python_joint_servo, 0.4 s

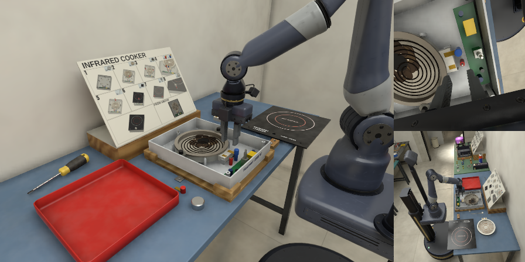R joints -27 20 103 1 57 -63, 382 169 104, 0 1 -100, -100 0 0, 30. Torso joints 461. Base. Camera 43 746 466, 56 -69 -45, -78 -63 0
arm.servo_j([-0.478, 0.354, 1.794, 0.009, 0.993, -1.097])
arm.gripper.move(0.030)
torso.move(0.461)
base.move(0.000, 0.000, 0.000)

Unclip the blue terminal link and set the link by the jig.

arm.servo_j([-0.403, 0.393, 1.908, 0.003, 0.844, -1.169])
